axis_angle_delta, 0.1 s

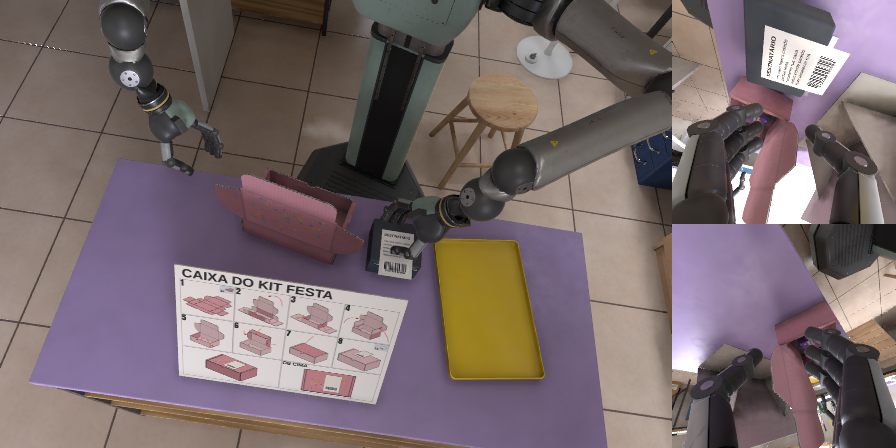R 566 -267 999, 2 47 -88, -94 30 14, 49, tips 0 -34 145, 23 32 147, 0 32 147, -23 32 147. L 533 188 999, 9 -46 -89, 88 45 -14, 48, tips 0 34 145, 23 -32 146, 0 -32 147, -23 -32 147. Base. Camera 1018 170 1899, -44 -10 -89, -42 90 10

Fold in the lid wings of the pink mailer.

right position: 1.1 0.7 0.1; thumb: 0.0 0.0 0.0; index: 0.0 0.0 0.0; middle: 0.0 0.0 0.0; ring: 0.0 0.0 0.0
left position: 1.1 -0.6 0.0; gripper: 4.9; thumb: 0.0 0.1 0.0; index: 0.0 0.0 0.0; middle: 0.0 0.0 0.0; ring: 0.0 0.0 0.0
base: 0.0 0.0 0.0
